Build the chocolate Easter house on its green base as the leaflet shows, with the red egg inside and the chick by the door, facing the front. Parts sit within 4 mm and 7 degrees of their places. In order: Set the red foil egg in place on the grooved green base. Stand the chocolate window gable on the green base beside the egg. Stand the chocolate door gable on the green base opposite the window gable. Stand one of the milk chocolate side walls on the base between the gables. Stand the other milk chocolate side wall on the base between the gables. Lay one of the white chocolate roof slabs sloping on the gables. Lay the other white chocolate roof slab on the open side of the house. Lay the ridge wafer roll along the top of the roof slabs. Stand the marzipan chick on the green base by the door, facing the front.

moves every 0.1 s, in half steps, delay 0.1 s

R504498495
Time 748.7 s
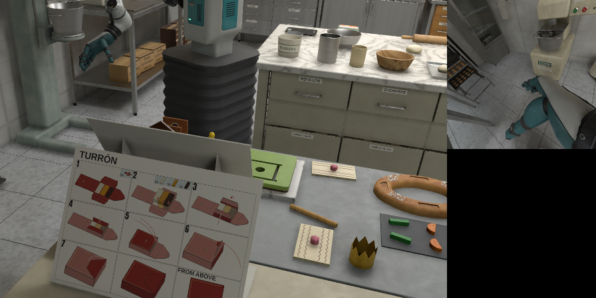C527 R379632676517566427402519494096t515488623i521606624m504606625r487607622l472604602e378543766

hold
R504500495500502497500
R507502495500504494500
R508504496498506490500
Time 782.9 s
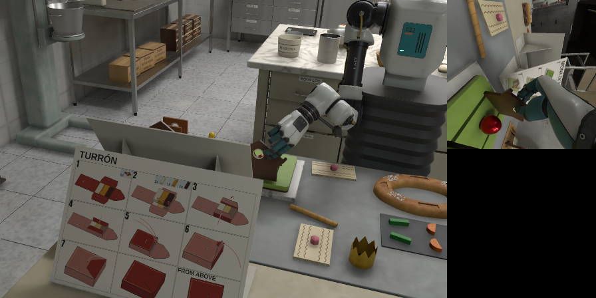C527 R538650537432572516474497403003t515538624i524556625m506556625r490543556l478542551e614646613

R503504500
hold
hold
hold
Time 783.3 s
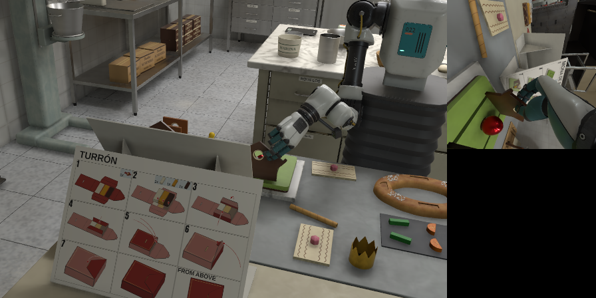C527 R538650537432571516474496403002t514538624i524556625m506556625r490543556l478542551e614646613

hold
R503502503t501509497i499496499m500494498
Rt500499500i500499500m500499500
R503502503t500498500i500502500m500502500
Rt500496500i500504500m500504500
Rt501491500i501510500m500510500r500499502l500499501
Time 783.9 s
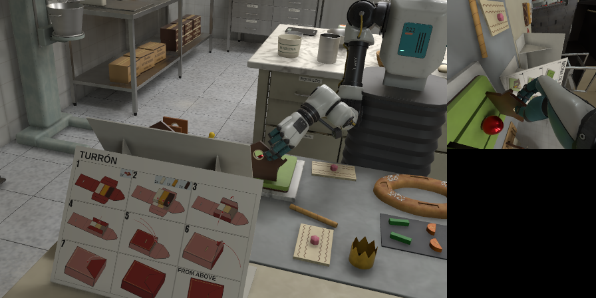C527 R539651537432572516474497403006t514536625i524557625m506557625r490543556l478542551e614646614

Ri500509500r500496503l501497503
Rt501495500i500505500m500505500r500499505l501497504
Rr500499504l500499504
Rm500499500r500501505l500500503
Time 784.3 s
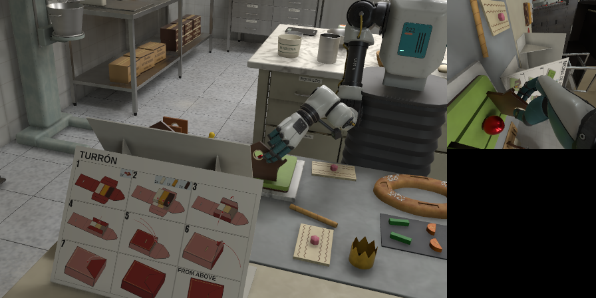C527 R538651537432572516474497403023t515528625i524566625m506566625r490541560l479539554e614646614

R503494500r500499505
R506486500l501500502
R511474496r500500502
R517460496r500500501l500500502
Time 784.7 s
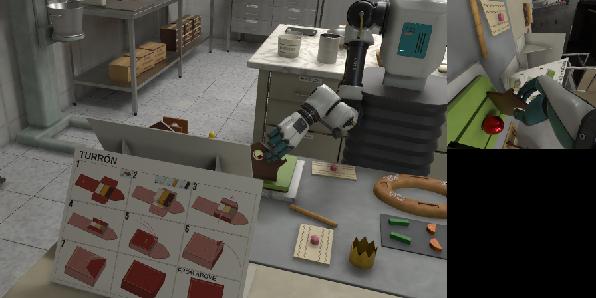C527 R539650537432572516474497403022t515528625i524566625m506565625r490540565l479540557e615646612

R519452496r500500501l500500502
R518460497
R511474499
R506486500
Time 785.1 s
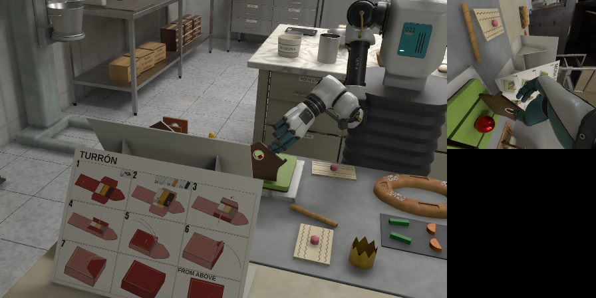C527 R542642536432572516474497403022t515528625i524566625m506565625r490540566l478540559e617644608

hold
hold
hold
R496484505t500499500i500501500m500501500
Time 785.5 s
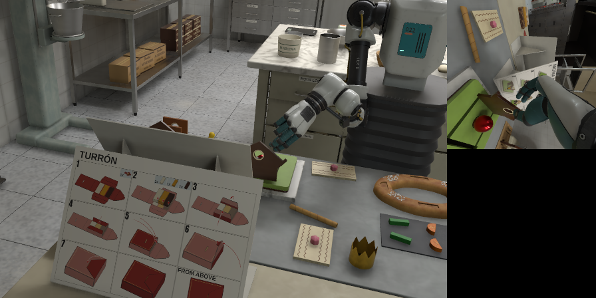C527 R542641535432572516474497403022t515528625i524566625m506565625r490540566l478540559e617644608

R485470508500500497500
R465458517
R446452527500500494500
R425456536499500492500
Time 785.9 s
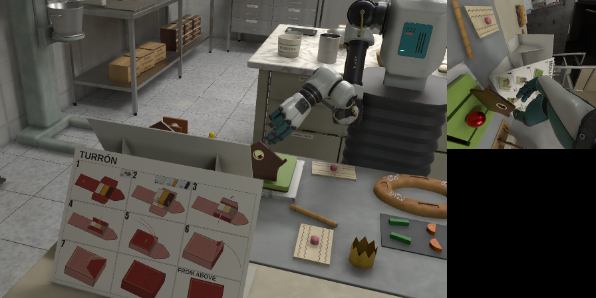C527 R535634539434573516474497403024t515527625i524566625m506566625r490540566l478540559e607642608

R411464543498500490500
R403478547498500490500
R402488548498500490500
R405494548499500489500
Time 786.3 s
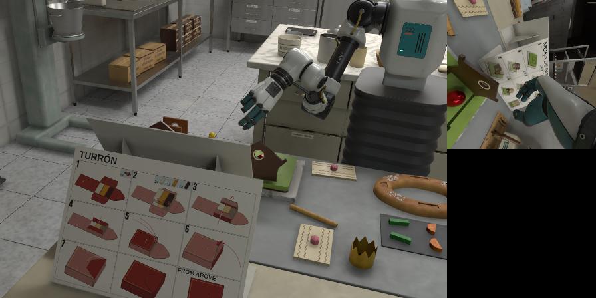C527 R515630548439578515474498404024t515527625i524567625m506566625r490540566l478540559e581637619

R403494547498500490500
R403496547498500490500
R404502545498500490500
R404510545498500490500
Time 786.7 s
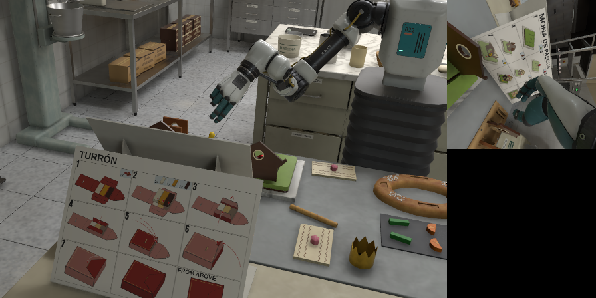C527 R494630558446583514474499404024t515527625i524567625m506566625r490540566l478540559e561626634

R407520545498500490500
R409530543499500492500
R413538541498500493500
R426540535498500493500
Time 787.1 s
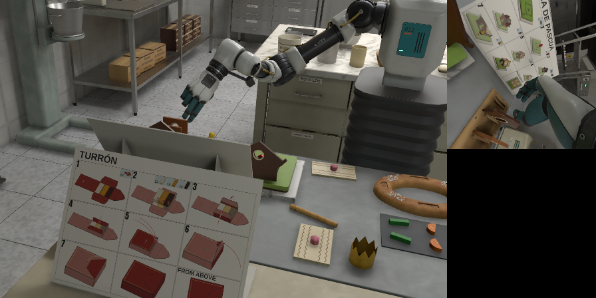C527 R474637567452587514473500404024t515527625i524567625m506566625r490540566l478540559e553617641

R441538529498500496500
R460528519500500497500
R478516510498500499500
R493504505
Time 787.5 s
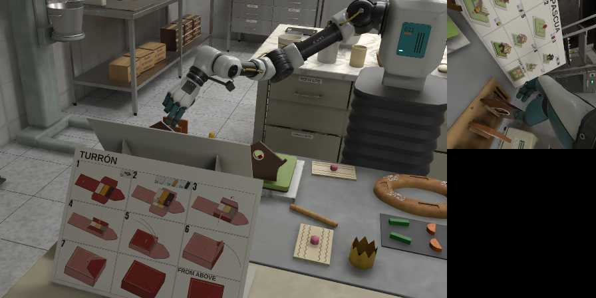C527 R464644572455588513473500404024t515527625i524567625m506566625r490540566l478540559e551615639

hold
hold
hold
hold
R502508501
